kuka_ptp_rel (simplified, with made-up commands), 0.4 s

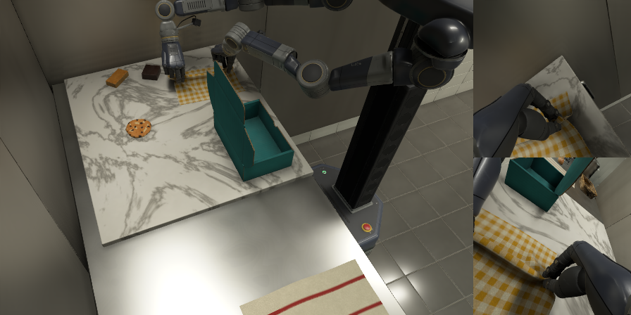R joints 40 76 -73 26 106 -88 -96, 595 -361 43, 0 0 -100, 20 98 0, 0, tips 15 36 126, 23 48 125, 7 48 126, -10 43 56, -22 41 51. L joints -40 73 -61 29 74 -55 -29, 411 -351 43, 0 1 -100, -2 100 1, 0, tips 15 -36 126, 24 -48 125, 8 -49 126, -10 -43 56, -22 -42 51. Torso joints 650. Base. Camera 914 749 986, -29 -57 -77, -90 43 2

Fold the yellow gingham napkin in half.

R: PTP_REL {A1 0.16, A2 0.02, A3 0.02, A4 0.27, A5 -0.03, A6 -0.06, A7 0.15}
L: PTP_REL {A1 0.51, A2 -0.23, A3 -0.16, A4 0.96, A5 -0.25, A6 -0.14, A7 0.49}
